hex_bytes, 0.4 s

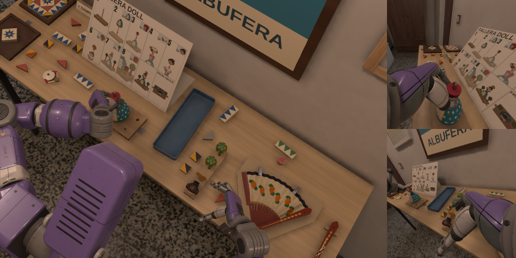R 121 1227 375, -66 71 25, 35 0 94, 96, tips 15 -12 123, 21 106 124, 4 106 125, -13 107 122. L -195 1260 745, 43 76 49, 77 -2 -64, 12, tips 14 -27 123, 15 -63 124, 7 -45 62, -10 -43 56. Base. Camera 1383, 5 89 45, 100 -6 0

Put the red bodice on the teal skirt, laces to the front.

8008008008008008000008008008008008008008008008008008008008098007F5800800800C777F89298467DF6EA848800800800800800800800800800
